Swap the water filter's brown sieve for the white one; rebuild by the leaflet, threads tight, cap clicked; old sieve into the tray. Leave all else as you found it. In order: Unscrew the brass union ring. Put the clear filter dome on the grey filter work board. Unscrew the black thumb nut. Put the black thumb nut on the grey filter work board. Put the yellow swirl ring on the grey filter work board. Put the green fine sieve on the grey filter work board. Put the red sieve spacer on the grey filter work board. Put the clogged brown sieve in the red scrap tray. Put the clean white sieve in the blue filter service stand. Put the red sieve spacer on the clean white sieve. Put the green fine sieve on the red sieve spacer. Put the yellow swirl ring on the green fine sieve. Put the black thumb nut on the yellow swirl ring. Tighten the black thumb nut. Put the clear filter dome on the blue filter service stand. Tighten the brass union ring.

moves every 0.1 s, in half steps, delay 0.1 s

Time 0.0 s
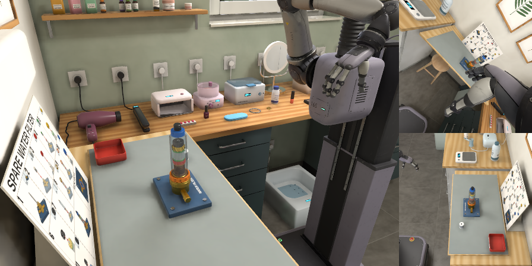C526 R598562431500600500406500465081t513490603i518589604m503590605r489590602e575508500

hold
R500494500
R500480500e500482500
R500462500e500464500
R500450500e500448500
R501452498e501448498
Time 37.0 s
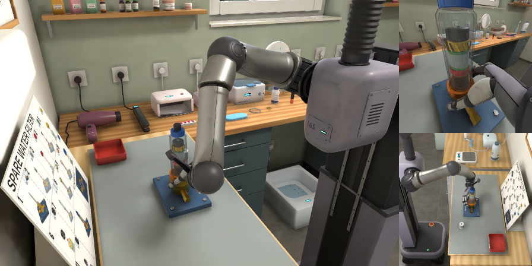C526 R489618417436567538551500586068t513499605i520580606m505580605r492534555e519538428

R504498503500484500500t500509500i500489500m500489500
R503498504500466500500t500504500i500496500m500501500
R503498506500446500500t500502500i500499500m500498500
R503498508500418500500t500512500i499496500m500494499r500500498
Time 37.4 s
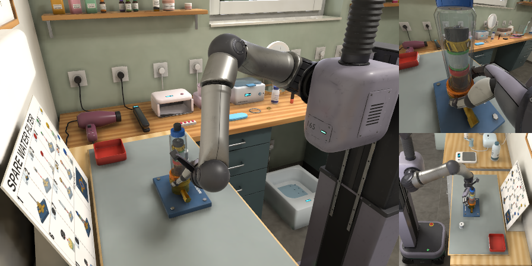C526 R489618417432567531542500591054t513505605i520571606m505573606r492534555e520537428

R502498512500394500500t501520498i499491499m500489498
R502496514500376500500t501521498i499490499m500489498r500500497
R500496516500368500500t501521497i500489499m500489498e521432541
R498498514500368498500t502521497m500489498r500500498e514442550
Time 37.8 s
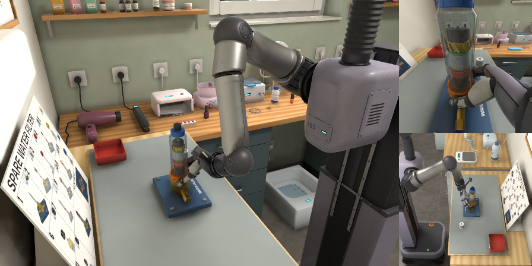C526 R489618418425566491488500599052t512507605i519570605m505571605r492534553e523528431

R496498514500368498500r500500498e504454561
R494498511500372498500t503523497r500500498e494466574
R495498509500374498500
R493498507500376500500t503523498r500500498
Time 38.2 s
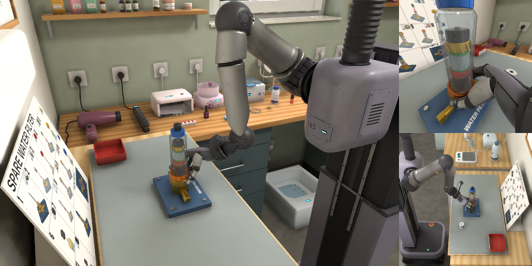C526 R488618418449566445427500569051t512505605i520569605m504570605r492534551e524520439

R493498505500376500500
R492496503500376500500
R492496503502380502500t503523497r500501498e487508613
R490498503501380504500e487516567
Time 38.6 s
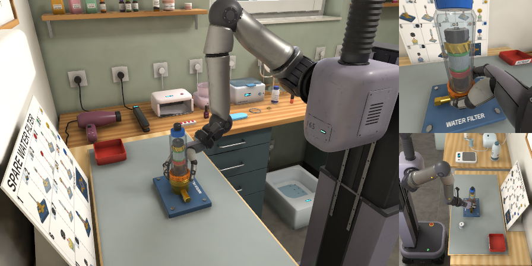C526 R488618418493566425401501511051t511506605i520570605m504570605r492534549e521518456

R488498500503378504500e480528515
R488498498503372504500e471544474
R488498496504366503500t503522497r500501499
R491498493504364501500
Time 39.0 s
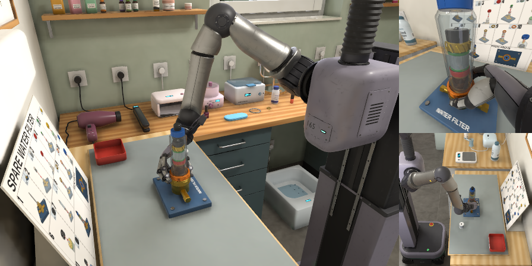C526 R488618418538566435414498449051t513505605i520569605m504569605r492535548e518522463

R493498491504362499500
R495498489504362499500
R498498488502362498500
R500498488502366498500
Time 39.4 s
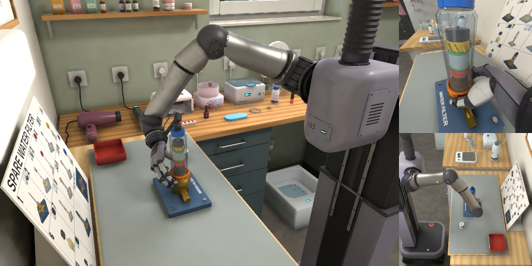C526 R488618417570567477469499405051t514506605i520570605m505570605r492536547e512534452

R502496488502380498500t499522497
R502496488502400498500
R503496492500434498500
Rt500520498i498488499m500488498
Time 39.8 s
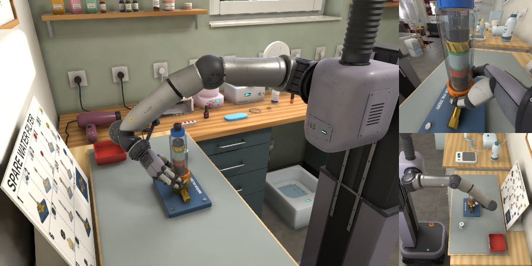C526 R488618417571567523530501405051t514508605i521571605m505572605r492536547e510551442

hold
hold
R500498498500496500500
hold
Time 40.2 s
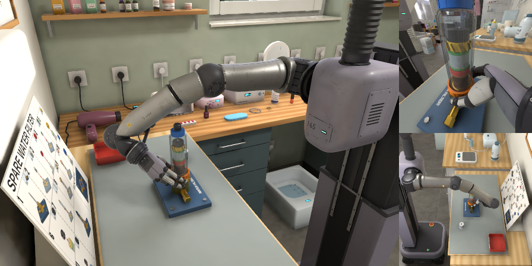C526 R488618417568567530539501408051t513508605i520571605m505572605r492536547e510556439

hold
hold
R500500500500500500500
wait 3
R500498500498504500500t500516498i500490499m499490498
R500496500498512500500t500506500i500496500m500496500
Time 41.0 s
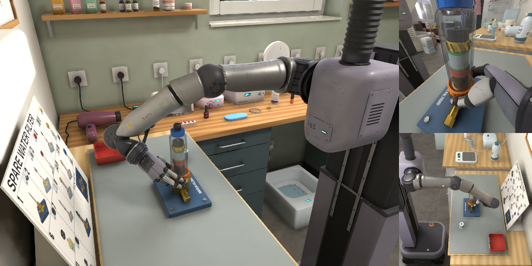C526 R488618417568567530540501408051t513508605i520571605m506572605r492536547e510557439

R498496502498532500500t500499500i500501500m500501500
R497496506498556500500t500498500i499502500m500502500
R499498510498592500500t500497500i499503500m500502500
R500498512498622500500t500496500i499503500m500503500
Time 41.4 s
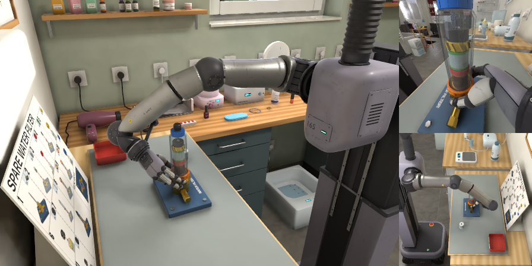C526 R487618418572567518523501403056t513506605i520574605m506575605r492536547e510553441

R504496515498644500500t500492500i500508500m500507500r500499503e522366580
R510496515500654500500m500506500r500499504e535366589
R514496514500656500500i500504500r500499504e542378594
R519498513500654498500r500499505
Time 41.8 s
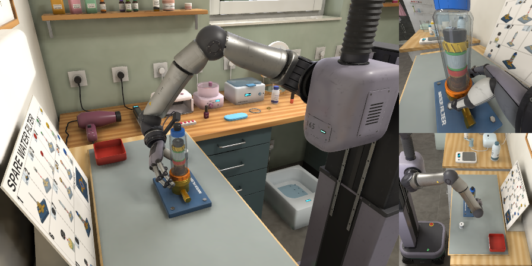C526 R487617418560567456442498418071t513498605i520582605m506581605r492535550e514530455

R521500511503642496500r500499505
R525502509503628494500
R525502507503620492500
R524504505503616494500
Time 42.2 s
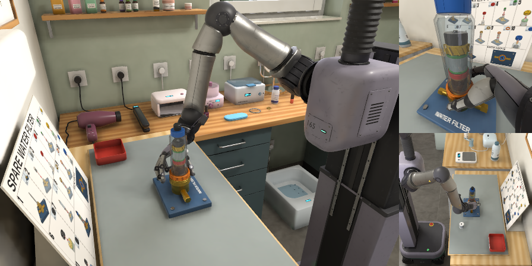C526 R487617418522566428405498469071t513498605i520582605m506582605r492534555e518521464

R520504503503616496500e515486415
R516504504504618499500
R514504504504620499500
R514502502504622501500
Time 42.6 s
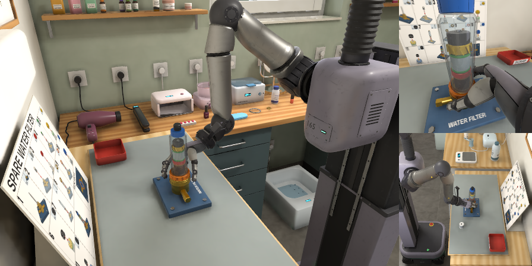C526 R488617417478566428404501529071t513498605i520581605m506582605r492534555e521518456

R514502498504626501500
R515502492502630500500
R514502486500636500500
R515502482500644500500
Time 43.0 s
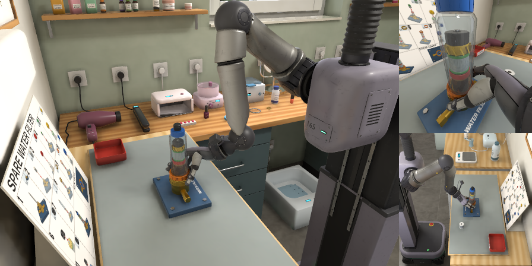C526 R488617418439566457442500582071t513498605i520581605m506582605r492534555e524519440

R515502480500642498500
R513502479498626498500
R510502483498596498500
R507502491498560498500
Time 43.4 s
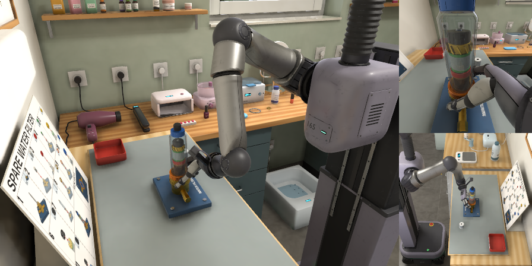C526 R489617418425566507510500600071t513498605i520581605m506582605r492534555e522528431

hold
hold
hold
hold
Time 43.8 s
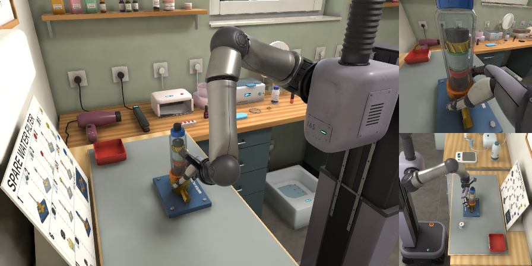C526 R490618417429567521528500596071t513498605i520581605m506582605r492534555e521533429

hold
R502498500502498500500t500506500i500492500m500493500
R502496500502494500500t500510500i500488500m500488500
R502496500502490500500t500510500i500488500m500488500
R502498500502484502500t500509500i500495500m500493500
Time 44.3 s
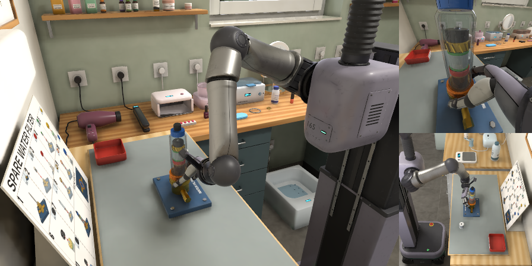C526 R489618417428567520526500596055t513505605i520572605m506572606r492534555e521532429

R502498502500466502500t500499500i501500500m500499500
R501498504500446502500t500507500i500496500m500496499r500500499
R499498510500416500500t500515499i500491500m499492499r500500497
R498498512500390500500t500521498i499488499m499489498
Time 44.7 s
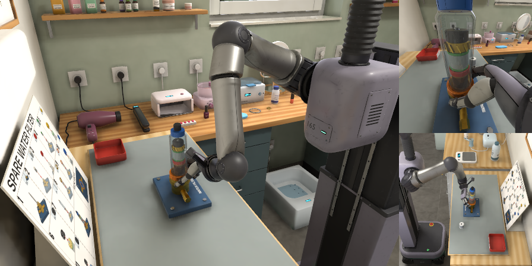C526 R489617417425566507509500600053t513506605i520572605m506572605r492534555e522530430

R496498514500374500500t501520498e515440542
R496498514500368498500t502522497i499488499m500489498r500500498e509450554
R494498511502370498500t503522497r500500498e497460568
R495500509502372498500r500500498e489470581
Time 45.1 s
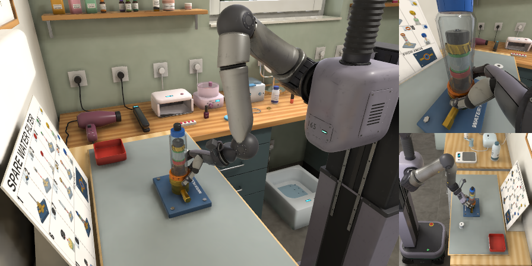C526 R488617418436566460447499585051t511506605i519569605m504570605r492534552e524522435

R493500507500376498500i500490499r500500498e483480597
R493498505500376498500e482486609
R492498503500378500500m501491498r500500498
R492498503500378500500e485504615
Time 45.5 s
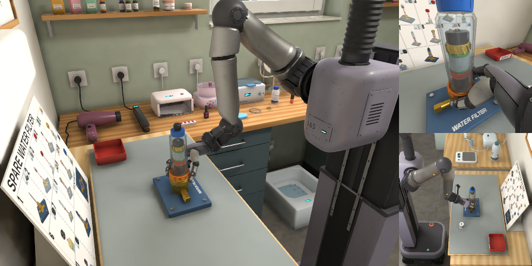C526 R488617418474566429406500535051t512506605i519569605m505570605r492534549e522518448

R490498503502380502500e485514587
R488498500501376504500r500501499e482524526
R488498498503372504500e474538482
R488498496504366503500e466556453
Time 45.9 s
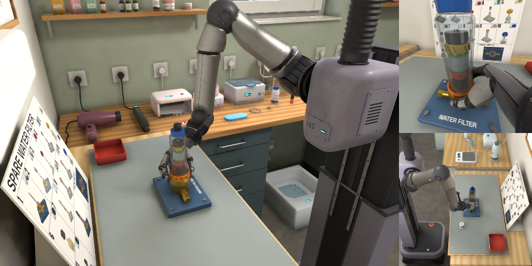C526 R488617418521565427404499472051t512506605i519569605m505570605r492534548e520519462

R489498494504362501500
R491500493504360499500t503523498r500501499
R493498489504358499500
R496498487502358498500
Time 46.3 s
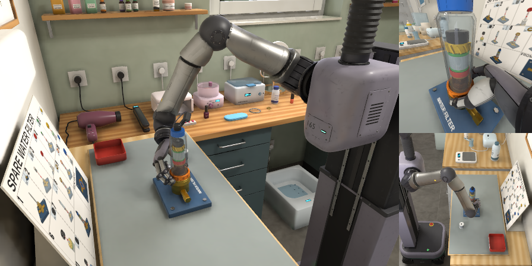C526 R488617417563567459447498415051t514506605i520569605m506570605r492535547e514529454

R498498486502360500500
R502498486502372500500
R504498488502390500500t499522497i499488499
R503498490500424498500
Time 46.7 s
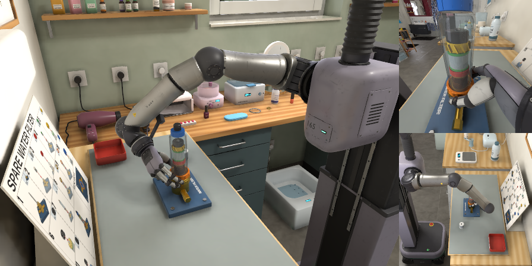C526 R488617417573567511515500401051t515507605i520571605m506571605r492536547e510547443

R503498494500456498500
hold
hold
hold
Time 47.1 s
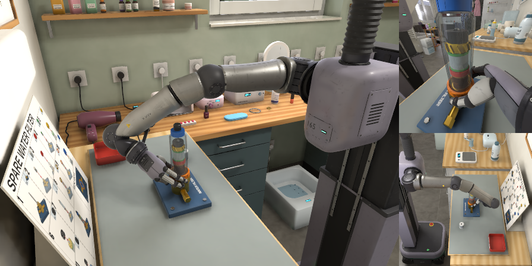C526 R488617417569566530540500408051t513507605i520571605m506571605r492536547e510557439

hold
Rt500517498i499489499m499490499
Rt500507500i500495500m500496500
Rt500499500i500501500m500501500
Rt500498500i500502500m500502500
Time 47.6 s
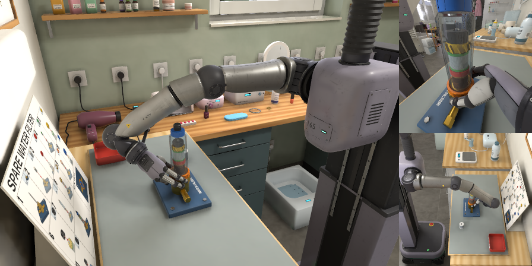C526 R488617417569566530540500409052t513507605i520572605m506572605r492536547e510557439

Rt500497500i500503500m500503500
Rt500496500i500503500m500503500
Rt500494500i500507500m500506500r500499503
R502496498i500505500r500499504
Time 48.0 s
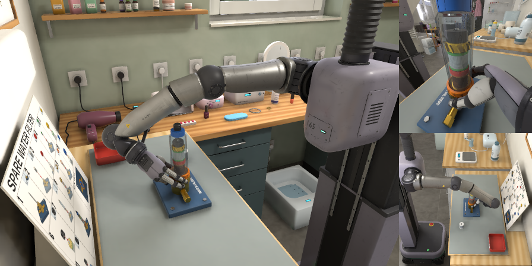C526 R487617417569566530540500409060t513503605i520575605m506576605r492536547e510557439

Rt499497500m499503500r500500505
Rr500499505
Rr500499504
Rr500499503
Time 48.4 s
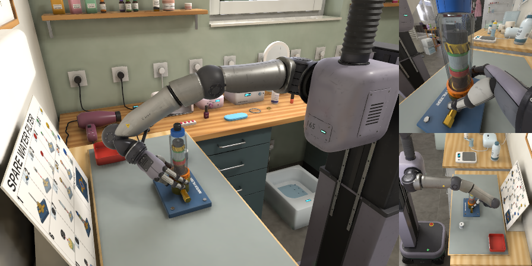C526 R487617417569566530540500408068t513499605i520580605m505580605r492534554e510557439

R502494498r500500502
R502476498500496502500
R504452499500490502500
R504414497497482506500
R506380497495472509500
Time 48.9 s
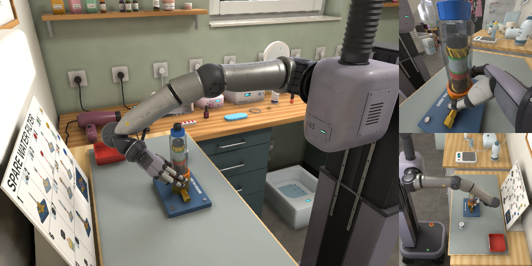C526 R487615417568567531542500409068t513499605i520580605m505580605r492534555e511555438

R508358497482462526500e537374483
R512354500470452544500e556344487
R516380502449450568500
R519418507430452584500
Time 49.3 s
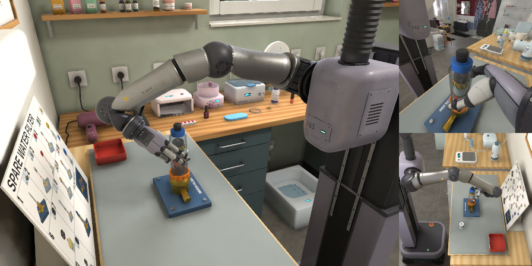C526 R487596417554576536557499418068t513499605i520580605m505580605r492534555e515539436

R519456511427462581500
R515482510434472570500
R509496507454482546500
hold
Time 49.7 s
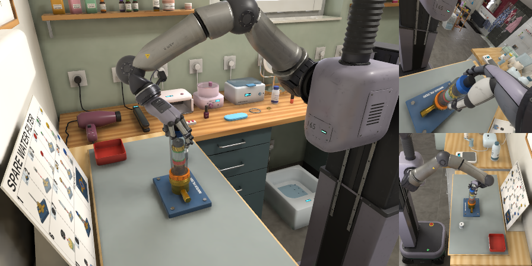C526 R488587417512599512574499432068t512499605i520580605m505580605r492534555e529514440

R504500501489496511500
R502500498
hold
hold
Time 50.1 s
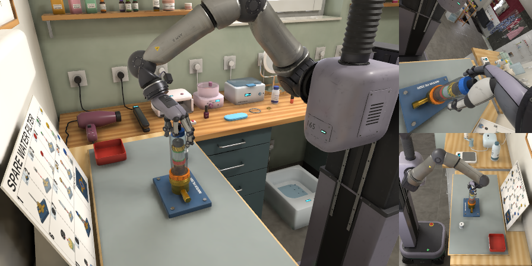C526 R488587417501600500577500436068t512499605i520580605m505580605r492534555e532509443

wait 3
R502500498
hold
hold
Rt500504500i500493500m500494500
R504498497t500510500i500488500m500488500
R504500497500502502500i500488500m500488500
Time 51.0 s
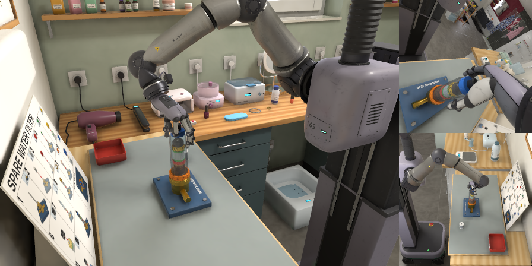C526 R488588417501600500577500436066t513500605i520578605m505579605r492534555e532509443

Rt500509500i500488500m500488500
Rt500509500i500488500m500488500
Rt500509500i500495500m500495500
R502496500t500499499m500499499e499498508
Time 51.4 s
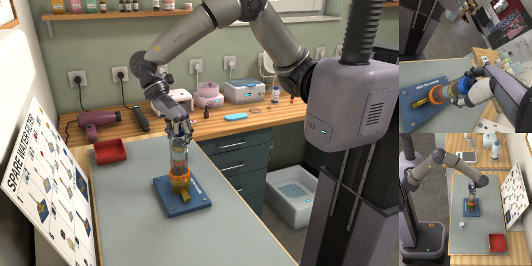C526 R489588417500600500576500435041t513510605i520564606m505564606r492534555e532509443

R502492500t501510499i499495499m500496498r500500499
R502488500t502519496i498489497m500490496r500500497
R502486498t502526495i498487497m500488497
R502486498
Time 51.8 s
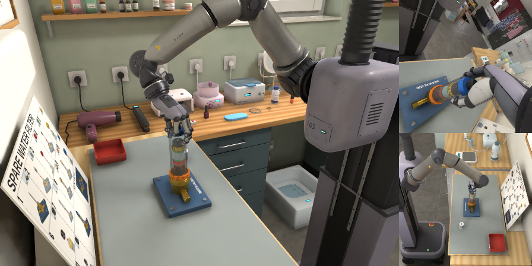C526 R489587417500600500576500435040t513510605i520563605m505562605r492534554e532509444

R502488498t502527494i499485497m499487497r500500498
Rr500500498
R502492500r500500498
Rr500500498
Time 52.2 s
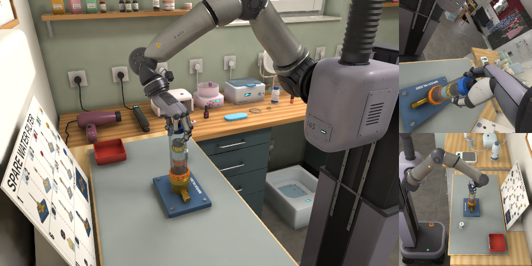C526 R489586417500600500576500435038t513511605i521562605m505561605r492534551e533508444

R502492498
Rr500500498
R502494498
hold
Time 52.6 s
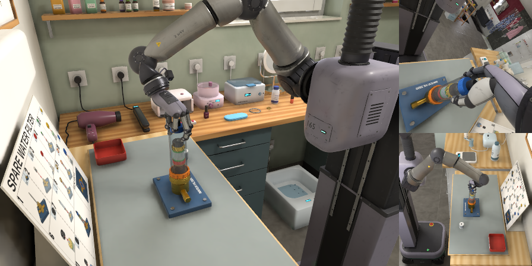C526 R489585417500600500576500435038t513511605i521562605m504561605r492534549e533508444

Rr500501499
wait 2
R502480498
R502460498r499501499
R502428500
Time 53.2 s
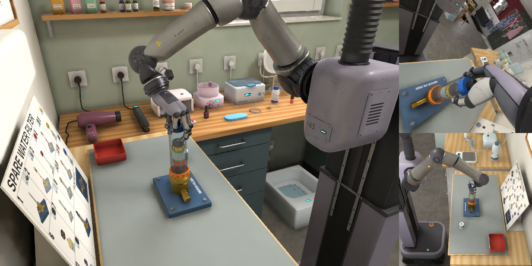C526 R489584417500600500576500435038t513511605i521562605m504561605r492535548e533508444

R504400501
R504376499
R504366499e526476516
R502368498
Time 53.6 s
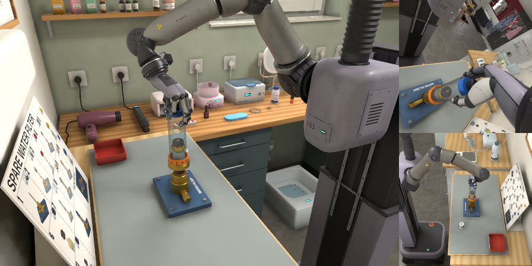C526 R489572417500600500576500435038t513511605i521562605m504561605r491536547e537505445

R505380495
R518408472500504500500
R534438444500510500500
R552474412500516500500
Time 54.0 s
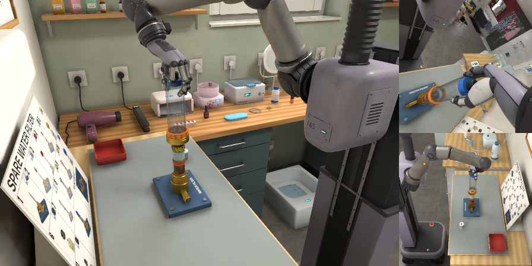C526 R489553417500600500576500435038t513511605i521562605m504561605r491536547e540502446

R563506393500522500500e552486456
R566538386500522500500e553492451
R563562389500522500500e547498452
R558586399500520500500e529500463
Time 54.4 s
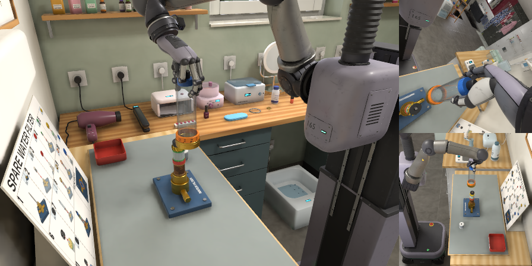C526 R498553400500600500568500427038t513511605i521562605m504561605r491536547e549500438

R552602412500518500500e509504479
R544618427500516500500e489508489
R536628440500512500500e480518483
R528636455500510500500e461524487
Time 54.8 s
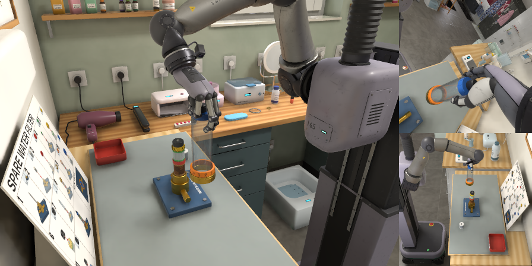C526 R505566388500600501562501421038t513511605i521562605m504561605r491536547e551500436

R523638467e449532489
R515628478
R510612489
R507584495
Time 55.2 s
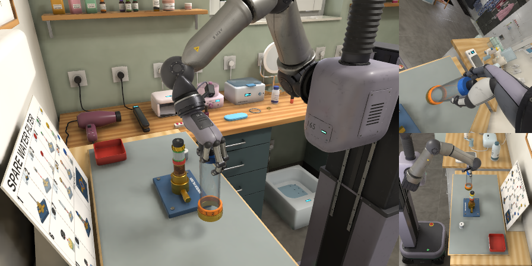C526 R509590381500600501558501419038t513511605i521562605m504561605r491536547e542506433

R504558499
R504534499t501527494m501488496
R502518500
hold
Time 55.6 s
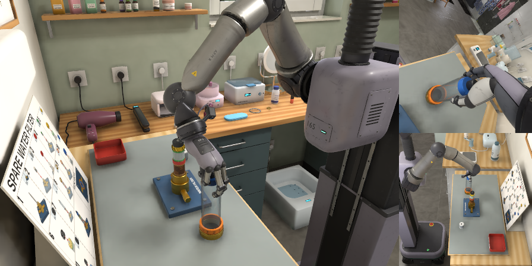C526 R509599381500600501558500419038t513511605i521562605m505561605r491536547e540509431

R502504500500502500500
hold
hold
hold
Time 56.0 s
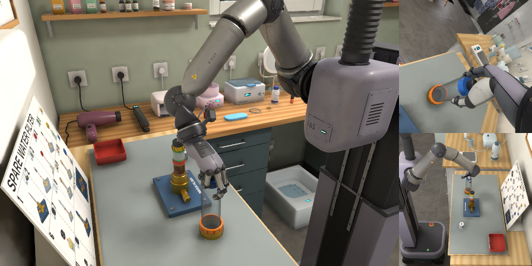C526 R509600381500600501558500418038t512511605i521561605m506561605r491536547e539509431

Rt502520497i498489498m499490497
Rt501507499i499496499m500497499
Rt500499500i500501500m500501500
Rt500498500i500502500m500502500
Rt500497500i500503500m500503500
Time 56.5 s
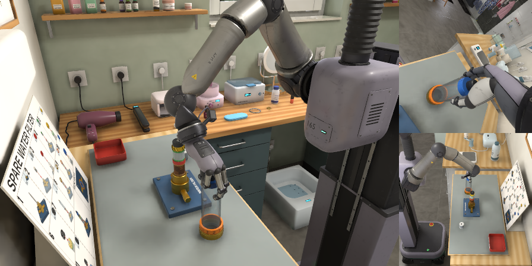C526 R509600381500600501558500418041t512509605i521563606m506562606r491536547e539509431

Rt500497500i500504500m500504500
Rt500493500i500511500m500511500r500499504
Rt501496500i499509500m500509500
Rt501499500r500499504
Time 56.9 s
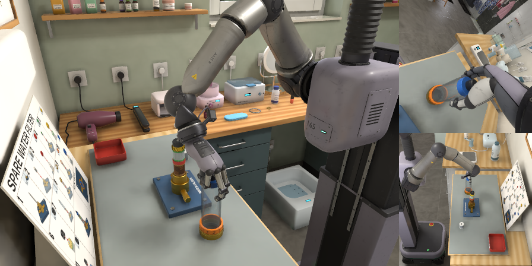C526 R509600381500600501558500418053t512504605i521570606m506570606r491535549e539509431

Rr501499504
Rt500502500m499501500r501499504
Rr500499504
R502492500t500501500
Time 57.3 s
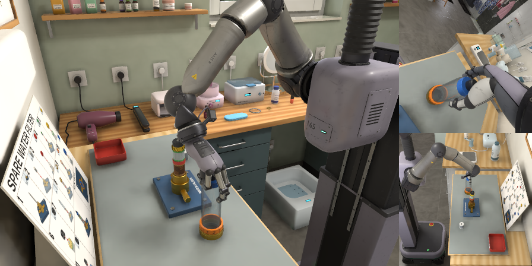C526 R509600381500600501558500418057t512505605i520574606m505574606r492534554e539509431

R502476500r500500501
R502454500
R500426498e528472516
R502406498
